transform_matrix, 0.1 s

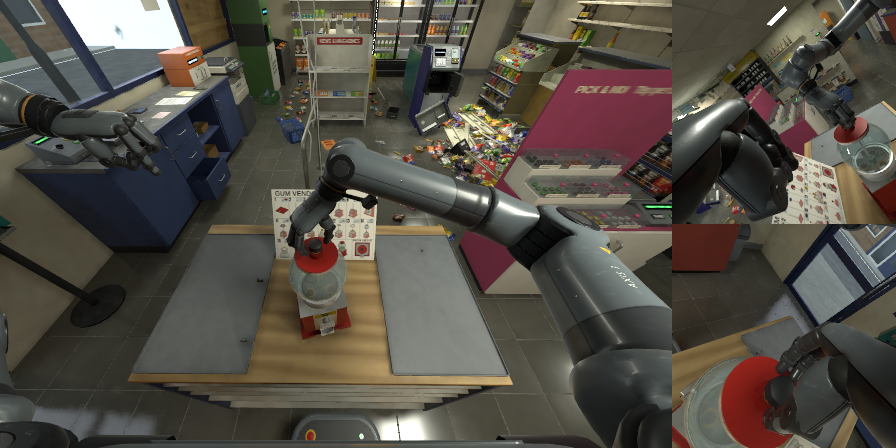R 474 51 382, 6 -6 -100, -43 90 -8, 41, tips 17 18 124, 26 75 125, 6 75 124, -13 40 67. L 521 362 564, 9 -40 -91, -19 89 -41, 0, tips 24 -44 81, 23 -47 124, 6 -44 75, -13 -41 67. Base. Head 0 46. Camera 131 0 806, 70 0 -72, 0 -100 0
right matrix: -0.900 -0.433 0.057 0.474 -0.436 0.898 -0.058 0.051 -0.026 -0.077 -0.997 0.382; gripper: 0.041; thumb: 0.017 0.018 0.124; index: 0.026 0.075 0.125; middle: 0.006 0.075 0.124; ring: -0.013 0.040 0.067
left matrix: -0.979 -0.186 0.085 0.521 -0.205 0.894 -0.398 0.362 -0.002 -0.407 -0.913 0.564; gripper: 0.000; thumb: 0.024 -0.044 0.081; index: 0.023 -0.047 0.124; middle: 0.006 -0.044 0.075; ring: -0.013 -0.041 0.067
base: 0.000 0.000 0.000
head: 0.000 0.802

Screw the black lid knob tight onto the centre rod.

right matrix: -0.624 -0.776 0.094 0.474 -0.781 0.621 -0.068 0.050 -0.005 -0.116 -0.993 0.383; index: 0.027 0.075 0.125
left matrix: -0.979 -0.186 0.085 0.520 -0.204 0.894 -0.399 0.362 -0.002 -0.408 -0.913 0.564; thumb: 0.024 -0.044 0.080; ring: -0.013 -0.040 0.067
